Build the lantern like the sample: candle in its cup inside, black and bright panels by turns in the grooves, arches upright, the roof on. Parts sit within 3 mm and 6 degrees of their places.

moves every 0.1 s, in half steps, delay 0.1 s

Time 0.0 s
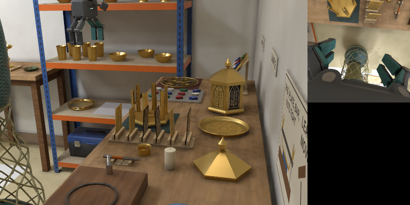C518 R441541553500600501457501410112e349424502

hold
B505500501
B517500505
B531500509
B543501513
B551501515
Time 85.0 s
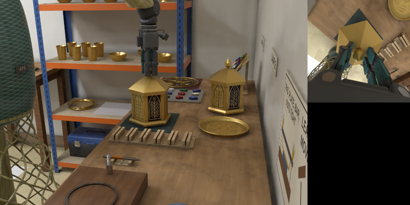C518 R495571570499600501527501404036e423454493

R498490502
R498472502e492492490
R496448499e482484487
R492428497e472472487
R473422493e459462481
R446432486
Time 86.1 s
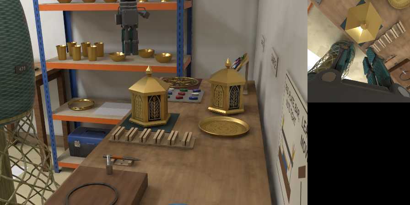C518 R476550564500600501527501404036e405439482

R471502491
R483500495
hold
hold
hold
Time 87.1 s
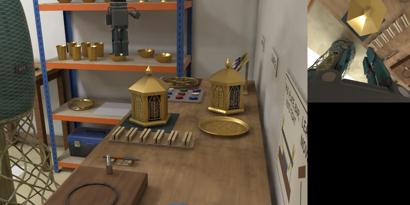C518 R469550562499600500527501404036e401437479

hold
hold
hold
hold
hold
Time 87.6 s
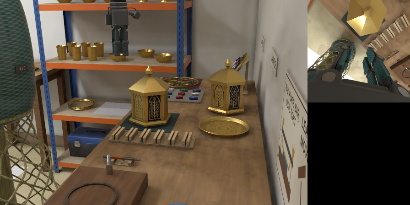C518 R469550562499600500527501404036e401437479

done
